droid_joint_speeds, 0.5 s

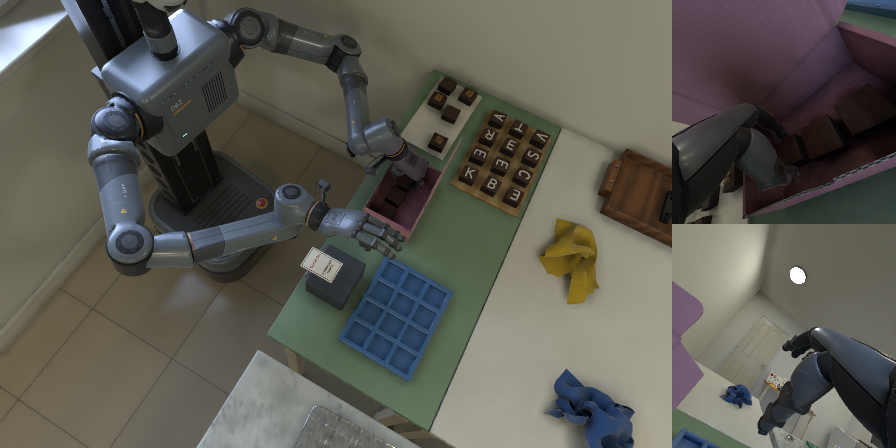R joints 73 55 -77 101 -20 -54 109, 723 -42 244, 85 14 -50, 50 7 86, 96, tips 17 -13 122, 29 106 123, 6 107 125, -18 107 121. L joints 45 52 -43 103 33 -92 59, 638 257 31, -10 18 -98, -96 -29 5, 22, tips 17 -18 123, 26 -71 125, 6 -44 67, -13 -41 59. Torso joints 477. Base. Camera 847 -447 1197, -22 36 -91, 79 61 5

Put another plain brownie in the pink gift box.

[0.00, 0.00, 0.00, 0.00, 0.00, 0.00, 0.00, 0.00, 0.000, 0.000, 0.000, 0.000, 0.000, 0.000, 0.000, 0.000, 0.000, 0.000, 0.000, 0.000, -0.01, 0.00, 0.00, -0.01, -0.01, 0.02, 0.00, 0.92, -0.001, 0.003, 0.001, 0.000, 0.000, 0.000, 0.000, 0.000, 0.000, 0.000, 0.000, 0.000, 0.000, 0.000, 0.000, 0.000]
